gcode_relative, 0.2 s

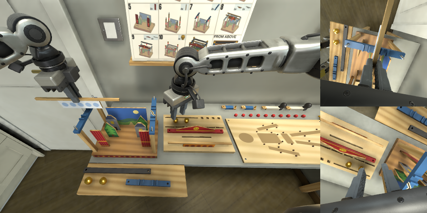R 409 -113 230, 0 0 -100, -48 88 0, 34. L 470 243 297, 0 0 -100, 99 -13 0, 7. Base. Head -7 47. Camera 119 -10 593, 68 -8 -73, -12 -99 0

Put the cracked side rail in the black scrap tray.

T1 G91 G1 X11.9 Y40.2 Z25.0 A0.0 B0.0 C-15.7 S33.9
T2 G91 G1 X0.0 Y0.0 Z0.0 A0.0 B0.0 C0.0 S0.0
